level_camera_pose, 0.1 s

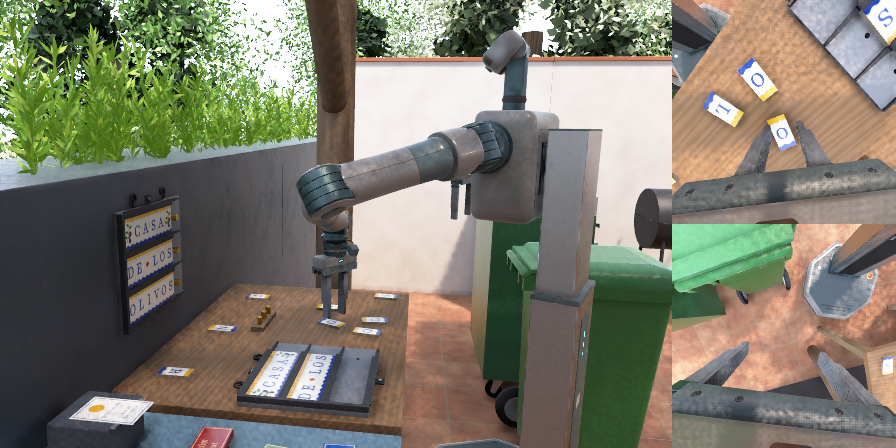R 483 331 2051, 0 100 0, -56 0 -83, 128. L 3 519 1463, 0 100 0, -73 0 -68, 46. Base. Camera 1367, 0 18 98, 100 -1 0
R621583763500600500444500417128 L501630616500600500427500432046 B500500500

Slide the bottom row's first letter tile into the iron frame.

L500631619500600500439500421046
